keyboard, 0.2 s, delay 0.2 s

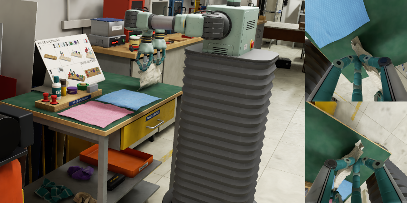R 58 451 2137, 0 100 0, 88 0 -48, 0, tips 0 -12 144, 6 4 143, -4 3 142. L -16 454 1984, 0 100 0, -88 0 47, 3, tips 0 18 144, 5 2 145, -5 3 144. Base. Camera 1382, 2 31 95, 100 -6 0

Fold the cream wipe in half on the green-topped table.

R> d9 f9 s5 L> d10 f9 s5 z12
